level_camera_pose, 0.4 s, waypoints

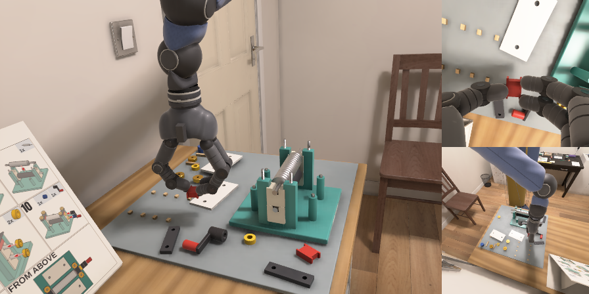R -81 351 633, -1 100 0, 98 1 -19, 15, tips 0 -22 159, 15 16 160, -15 16 160. Camera 429, -3 38 92, 100 8 0
R480588408499600500598501481015t500500500i500500500m500500500

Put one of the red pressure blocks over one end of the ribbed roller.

R493575404500600500596500526001t500506496i500495498m500496498
